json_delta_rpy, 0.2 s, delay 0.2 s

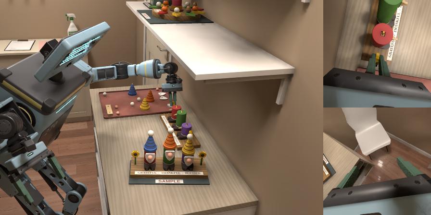R 367 -471 267, 55 -14 -82, -25 -97 0, 110. L 552 494 92, 20 -37 -91, -87 -49 1, 10. Base. Camera 840 -1062 920, -20 86 -48, 97 25 5

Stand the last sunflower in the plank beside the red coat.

{"left": {"position": {"x": 0.0, "y": 0.5, "z": 0.1}, "rotation": {"roll": 0.4, "pitch": 0.0, "yaw": 0.0}, "grip": 0.00}}
